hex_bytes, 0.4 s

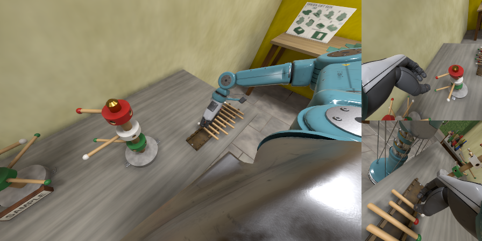R 143 500 355, 8 99 7, -74 11 -67, 18, tips 15 31 124, 21 63 125, 4 63 126. L -333 61 129, 25 97 5, 20 0 -98, 20, tips 15 -29 124, 21 -64 126, 4 -64 125. Base. Head -36 53. Camera 583, 0 80 60, 100 0 0

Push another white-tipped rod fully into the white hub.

7F382686D800800800D03800800800800800800800800800800800800800800800CA6800800800800800800800800800800800800800800
